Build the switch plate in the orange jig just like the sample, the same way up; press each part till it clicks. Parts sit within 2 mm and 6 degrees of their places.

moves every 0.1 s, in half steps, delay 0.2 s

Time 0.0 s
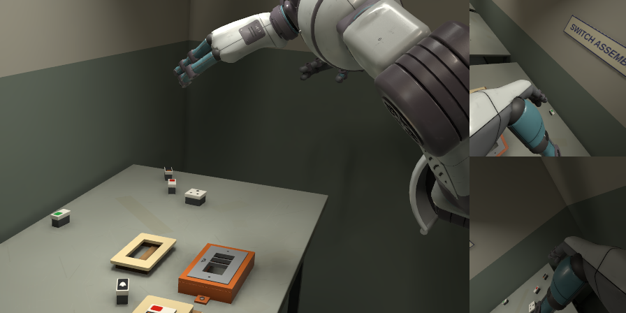C516 R566557663427541445441503581119t521486652i530630654m506630655e691621704 L493538546461555574576474559119t521513652i530370654m506370654e562523413

hold
B500502500
B501508500
B502516500
B503523500
B504529500
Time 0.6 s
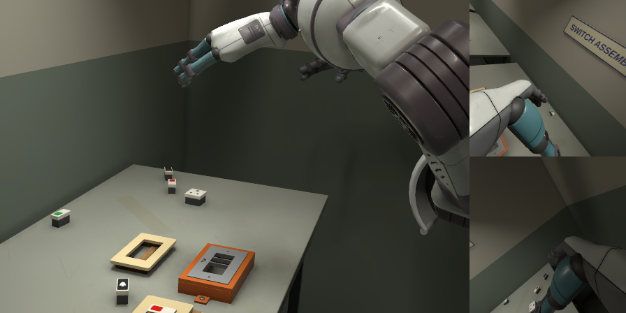C516 R565557662427541445441503581119t521486652i530630654m506630655e690621703 L492538546461555574576474559119t521513652i530370654m506370654e561523412

B505533500
B505534500
B505532500
B504529500
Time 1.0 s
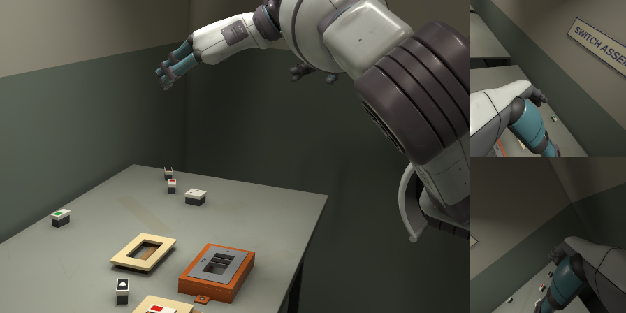C516 R557557652427541445441503581119t521486652i530630654m506630655e683621695 L484538535461555574576474559119t521514652i530370654m506370654e554523404

B503525500
B502518500
B501510500
hold
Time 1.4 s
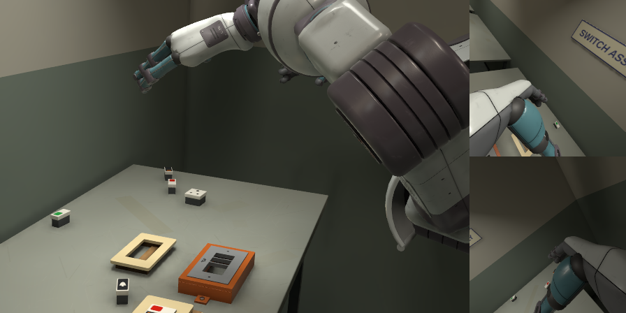C516 R549557642427541445441503581119t521486652i530630654m506630655e675621685 L476538525462555574576473559119t521514652i530370654m506370654e546523394

hold
hold
hold
hold
